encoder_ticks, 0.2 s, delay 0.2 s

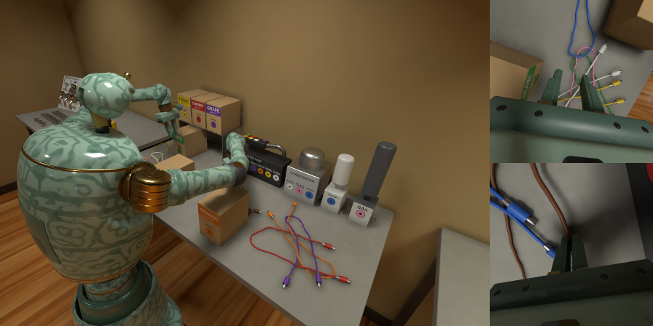R joints 88 15 -77 60 108 -106 2, 634 -106 26, 1 5 -100, 96 -27 0, 5. L joints 118 51 -95 96 141 -102 -8, 543 230 201, 1 -25 -97, -100 -9 1, 30. Torso joints 222. Base. Camera -178 -747 732, 70 49 -51, 60 -80 4
3047,2216,1172,2729,3272,843,2075,5,3387,2624,969,3137,3651,890,1955,30,222,0,0,2048

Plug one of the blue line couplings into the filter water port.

3036,2209,1172,2716,3251,862,2059,20,3387,2624,969,3137,3651,890,1955,30,222,0,0,2048
